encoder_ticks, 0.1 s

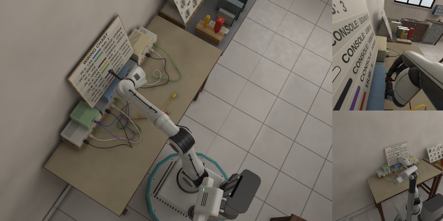R joints 15 18 90 -65 68 102, 678 -301 122, 41 -12 -90, -29 -96 -1, 1, tips 17 52 153, 25 85 158, 9 64 89, -14 61 79, -31 59 72. Torso joints 375. Base. Camera 137 379 1973, 12 -31 -94, -86 -51 6
2214,2251,3073,1314,2824,3214,1,17,52,153,25,85,158,9,64,89,-14,61,79,-31,59,72,375,0,0,2048

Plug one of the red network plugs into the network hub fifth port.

2227,2227,3112,1332,2764,3204,9,20,46,154,24,90,157,9,63,94,-14,60,81,-31,58,74,375,0,0,2048
